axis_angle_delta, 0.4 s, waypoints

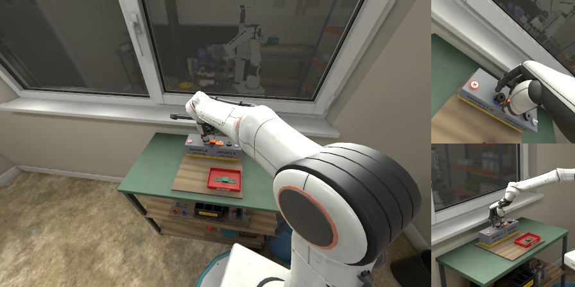R 516 477 140, -1 0 -100, 96 30 -1, 7, tips 3 46 177, 40 87 178, 9 63 113, -13 58 101, -30 56 91. Camera 16 192 644, 66 30 -69, 41 -91 0

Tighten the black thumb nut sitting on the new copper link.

position: 0.0 0.0 0.0; gripper: 0.0; thumb: 1.4 1.5 -0.1; index: -0.7 -1.6 -0.4; middle: 0.0 0.0 0.0; ring: 0.0 0.0 0.0; little: 0.0 0.0 0.0
